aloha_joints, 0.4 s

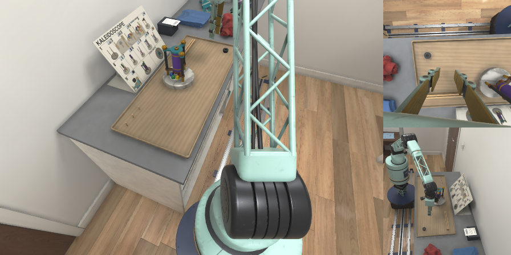R joints 37 51 68 1 62 122, 795 -580 176, -1 2 -100, -34 94 2, 50. Torso joints 79. Base. Camera 38 166 718, 46 -35 -82, -61 -79 0
[0.652, 0.888, 1.188, 0.010, 1.084, 2.136, 0.28, 0.079, 0.000, 0.000, 0.000]

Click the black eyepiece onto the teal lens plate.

[0.721, 1.028, 1.018, 0.000, 1.096, 2.064, 0.28, 0.079, 0.000, 0.000, 0.000]
